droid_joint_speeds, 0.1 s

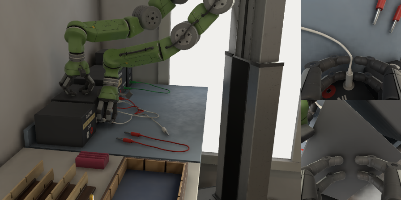R joints -14 34 8 46 138 108 149, 607 -104 107, 3 -13 -99, 98 18 0, 21, tips 18 -21 128, 18 16 128, -18 20 130, -18 -19 130. L joints -35 25 4 46 130 92 76, 515 10 12, 20 32 -93, 41 83 37, 6, tips 18 13 129, 18 -9 128, -18 -16 130, -18 12 128. Torso joints 816. Base. Camera 751 1314 546, -29 -91 -31, -95 30 1

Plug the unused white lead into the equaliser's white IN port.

[0.00, -0.01, 0.00, 0.01, 0.00, 0.00, 0.00, 0.80, 0.000, 0.000, 0.000, 0.000, 0.000, 0.000, 0.000, 0.000, 0.000, 0.000, 0.000, 0.000, -0.01, 0.02, -0.01, -0.01, 0.00, 0.00, 0.01, 0.74, 0.000, 0.000, 0.000, 0.000, -0.012, -0.003, 0.000, 0.000, 0.000, 0.000, 0.000, 0.000, 0.000, 0.000, 0.000, 0.00]
